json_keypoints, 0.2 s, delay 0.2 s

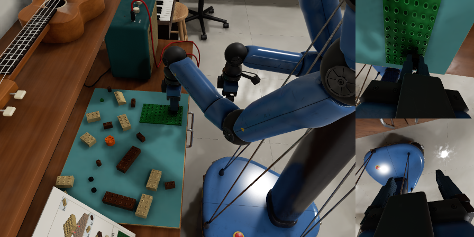R 191 -216 736, 0 0 -100, 0 -100 0, 94. L 391 -169 742, 0 0 -100, -1 -100 0, 14. Base. Camera 331 558 1510, 4 -65 -76, -100 -8 1
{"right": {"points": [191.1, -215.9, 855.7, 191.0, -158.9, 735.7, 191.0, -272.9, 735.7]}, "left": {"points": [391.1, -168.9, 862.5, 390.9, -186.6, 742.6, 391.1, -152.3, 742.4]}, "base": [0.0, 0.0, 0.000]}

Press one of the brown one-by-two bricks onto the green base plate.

{"right": {"points": [191.1, -215.8, 855.7, 191.0, -158.8, 735.7, 191.0, -272.8, 735.7]}, "left": {"points": [392.0, -169.1, 855.8, 391.8, -179.6, 735.8, 391.9, -159.6, 735.7]}, "base": [-0.1, -0.1, 0.000]}
